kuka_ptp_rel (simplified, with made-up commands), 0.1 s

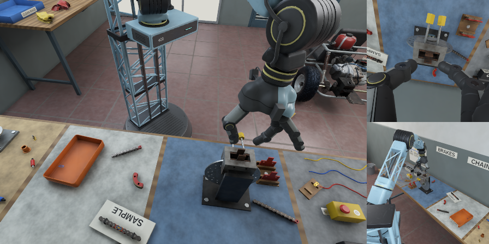R joints 28 44 10 73 -14 61 -57, 814 -322 289, 1 -10 -100, 73 69 -6, 40, tips 0 -33 176, 30 124 157, 0 31 178, -30 124 157. Torso joints 588. Camera 891 -667 676, -45 51 -74, 72 69 3

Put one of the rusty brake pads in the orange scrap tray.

PTP_REL {A1 1.01, A2 0.45, A3 0.59, A4 -0.02, A5 1.66, A6 -0.44, A7 0.32}
